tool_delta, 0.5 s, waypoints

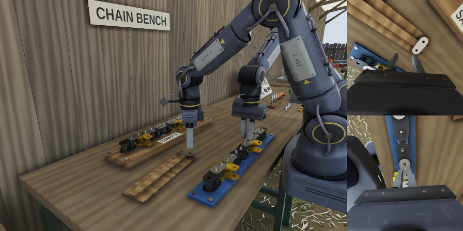R 266 314 779, 0 100 0, -79 0 61, 13. L 50 307 722, 0 100 0, 8 0 100, 38. Base. Camera 397, -1 28 96, 100 2 0

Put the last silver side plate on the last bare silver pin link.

R500501501500500500500 L535548532500501552500 B500500500
